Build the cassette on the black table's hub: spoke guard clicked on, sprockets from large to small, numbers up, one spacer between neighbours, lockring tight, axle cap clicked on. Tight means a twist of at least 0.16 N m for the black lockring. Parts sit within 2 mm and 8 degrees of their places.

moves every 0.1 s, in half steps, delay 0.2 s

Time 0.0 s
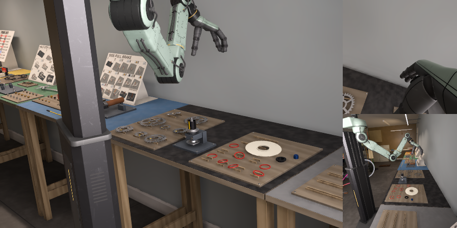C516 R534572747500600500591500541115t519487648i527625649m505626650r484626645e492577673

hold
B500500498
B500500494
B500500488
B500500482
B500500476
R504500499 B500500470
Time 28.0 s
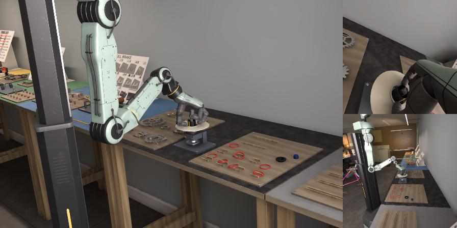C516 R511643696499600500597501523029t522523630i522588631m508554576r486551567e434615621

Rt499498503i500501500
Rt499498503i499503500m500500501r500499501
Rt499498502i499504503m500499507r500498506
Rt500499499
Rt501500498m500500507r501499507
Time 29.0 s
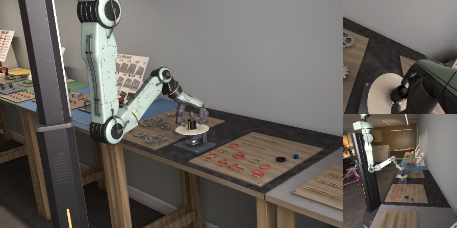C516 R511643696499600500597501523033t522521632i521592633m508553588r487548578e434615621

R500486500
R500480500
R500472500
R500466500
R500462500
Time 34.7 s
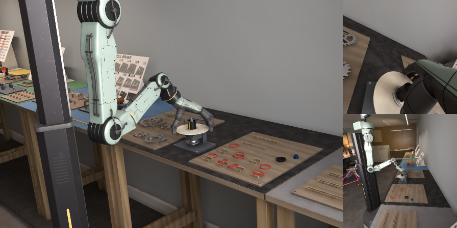C516 R510648698502600500597498523115t520478642i528634644m506634645r484629644e433615619

Rt498507502i499488504r500496501
hold
Rt498509502i499485505m500496501
Rt498518504i498480506m500493501r501496501
R500502500t498526505i498475507m500491502r501495501
R500504500
R500508500i498474507m501491502
R502510499
R502512499
R502514499
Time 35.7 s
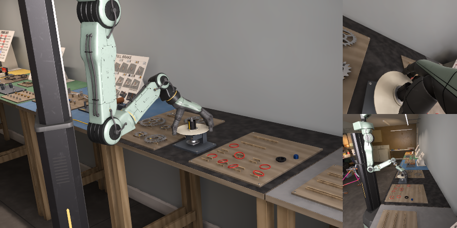C516 R510648698503600501597497523115t520480643i528634644m505633645r484628645e433615619

R502518499t497524505i498473507
R502520499
R499522498
R503500501500500500500t500529505i499478506m500492501r500496501
R502500499
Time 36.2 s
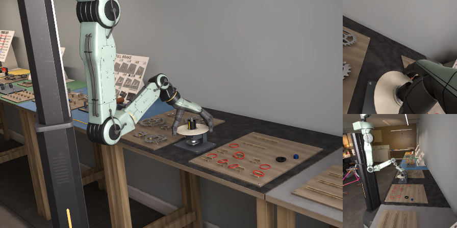C516 R510649698503600501597497523115t520479643i528634644m505632645r484627645e432615619

R502504499500500500500
hold
hold
Rt498527505r501495501
hold
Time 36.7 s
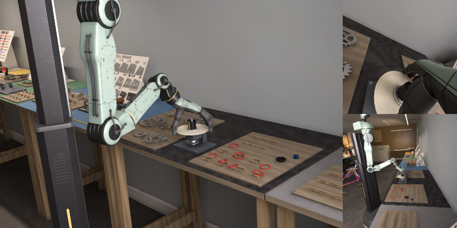C516 R510648698502600501597498523115t521481644i528635644m505633645r483628644e432615618

R504500499
R502498499
R502496499
R502494499
R502492499t497527505r502496501
hold
R502492499
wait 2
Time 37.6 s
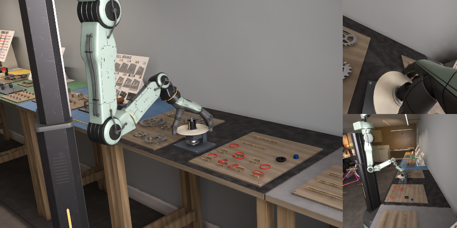C516 R510648698502600501597498523115t521480644i529635644m505633645r484628644e432615619

R502494499t498515503i499488504m500495501r501498501
R502498499t500501500i500499500m500499500r500499500
Rt500499500i500501500m500501500r500500499
Rt500499499m500501499r500501499
R503496501i500500499m500501499
R500494500t500500499i500501498m500501498r500502499
R500486500t499497498i500505497m500504497r500505497
R500476500t499492494i499507495m500508494r500512492
